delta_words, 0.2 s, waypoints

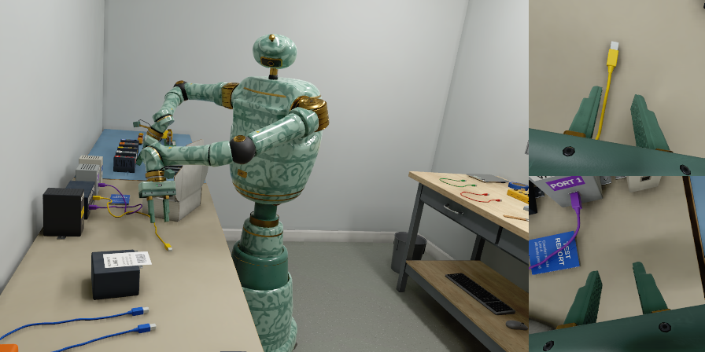R -481 494 1832, -42 90 -12, -26 1 96, 37. L -279 548 1343, 22 89 -40, -87 -1 -48, 35. Base. Camera 627, 3 26 96, 99 -11 0

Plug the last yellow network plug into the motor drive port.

R right 1 tipaway 0 L right 1 B498492521
